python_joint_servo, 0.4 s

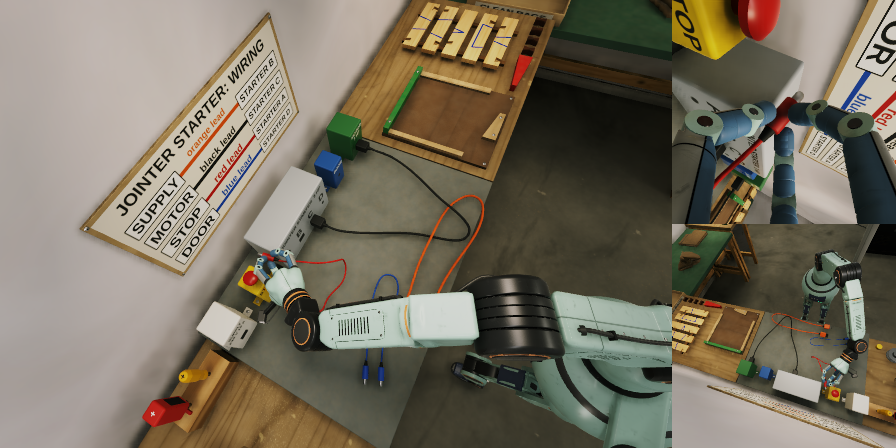R joints -26 50 71 83 -47 -45, 754 184 173, 84 -37 -39, 25 -38 89, 14, tips 0 -16 146, 11 7 145, -14 8 146. Torso joints 281. Base. Camera 415 275 908, 29 -31 -91, -87 -48 -11
arm.servo_j([-0.459, 0.869, 1.242, 1.449, -0.820, -0.784])
arm.gripper.move(0.014)
arm.move_thumb(0.000, -0.016, 0.146)
arm.move_index(0.011, 0.007, 0.145)
arm.move_middle(-0.014, 0.008, 0.146)
torso.move(0.281)
base.move(0.000, 0.000, 0.000)

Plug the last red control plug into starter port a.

arm.servo_j([-0.441, 0.880, 1.223, 1.429, -0.781, -0.810])
arm.gripper.move(0.000)
arm.move_thumb(0.000, -0.014, 0.145)
arm.move_index(0.011, 0.006, 0.145)
arm.move_middle(-0.012, 0.005, 0.145)
